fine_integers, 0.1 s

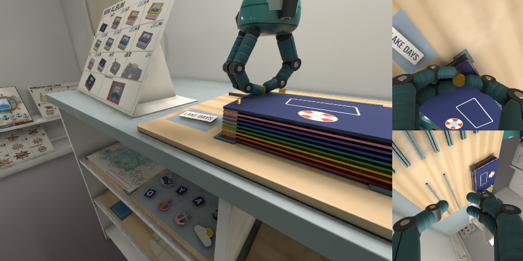R 517 -361 1016, -6 59 -80, -73 52 44, 27, tips 0 -23 145, 12 22 146, -12 21 146. L 476 -17 839, 0 0 -100, 47 -88 0, 11, tips 0 18 129, 12 -9 131, -12 -10 131. Base. Head 13 25. Camera 180 21 897, 88 21 -42, 23 -97 0
51687,-36058,101624,-11411,25674,8838,2721,0,-2279,14527,1151,2159,14639,-1151,2144,14623,47563,-1666,83853,30442,7648,-9,1090,0,1832,12942,1151,-947,13100,-1151,-988,13132,0,0,0,2321,4341

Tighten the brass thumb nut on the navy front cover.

51677,-36087,101639,-11411,25670,8842,2682,0,-2290,14502,1152,2168,14634,-1151,2153,14617,47513,-1807,83761,31386,340,-9,0,0,1011,12504,1152,-230,12690,-1152,-200,12773,-5,-7,-5,2321,4341
